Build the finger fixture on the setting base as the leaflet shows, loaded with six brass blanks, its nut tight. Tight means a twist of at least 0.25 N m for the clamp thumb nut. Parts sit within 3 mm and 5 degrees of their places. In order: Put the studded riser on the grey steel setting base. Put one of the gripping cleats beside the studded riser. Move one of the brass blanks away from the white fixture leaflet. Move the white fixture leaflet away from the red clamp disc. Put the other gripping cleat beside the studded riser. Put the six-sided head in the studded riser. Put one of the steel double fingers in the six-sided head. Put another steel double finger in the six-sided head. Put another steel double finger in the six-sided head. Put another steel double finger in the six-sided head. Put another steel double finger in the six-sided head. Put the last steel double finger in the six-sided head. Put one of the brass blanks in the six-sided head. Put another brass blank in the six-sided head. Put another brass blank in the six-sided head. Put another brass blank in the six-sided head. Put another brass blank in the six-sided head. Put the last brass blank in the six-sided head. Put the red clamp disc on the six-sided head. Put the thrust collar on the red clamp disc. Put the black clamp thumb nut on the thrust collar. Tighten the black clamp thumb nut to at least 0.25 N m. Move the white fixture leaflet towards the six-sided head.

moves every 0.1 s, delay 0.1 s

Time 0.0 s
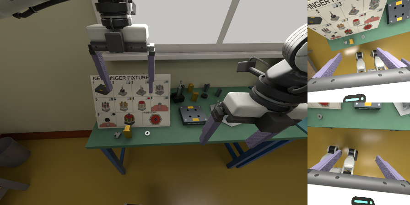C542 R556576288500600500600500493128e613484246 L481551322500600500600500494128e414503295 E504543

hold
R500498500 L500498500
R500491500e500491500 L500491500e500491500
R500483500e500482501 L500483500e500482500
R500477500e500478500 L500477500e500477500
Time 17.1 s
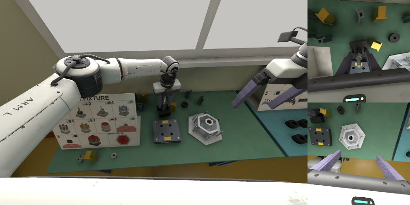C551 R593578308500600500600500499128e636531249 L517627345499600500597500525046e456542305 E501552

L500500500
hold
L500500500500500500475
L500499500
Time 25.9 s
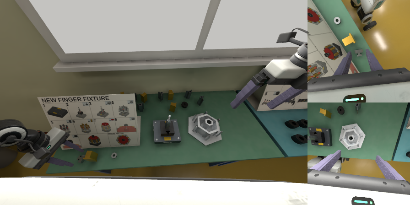C551 R593579309500600500600500499128e636531249 L410636275516598494465500406052e363537222 E501552

L505520499500497500500
L505524499
L504522499501499500500
L503516499501500500460
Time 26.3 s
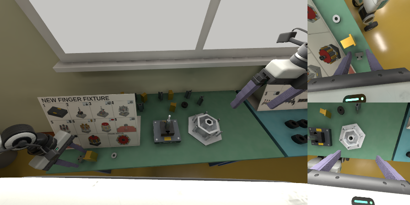C551 R593579309500600500600500499128e636531249 L412645275517598494469500405052e363537230 E501552

L502508499500500500460
L500502499500500500460
L500500500
hold
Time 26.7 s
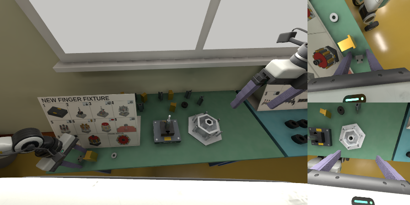C551 R593579309500600500600500499128e636531249 L413649275517598495469500405043e363538231 E501552

L500500500500500500465
L500499501
L500492501
L499482502500501500500
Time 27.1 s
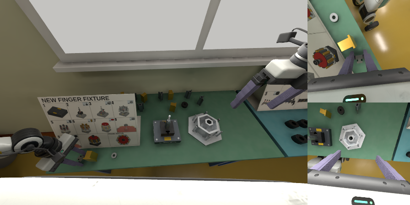C551 R593579308500600500600500499128e636531249 L413647275517598495469500405034e363537230 E501552

L499470504501503501500
L502461506501505502500
L510463508501508502500
L520470509501511501500
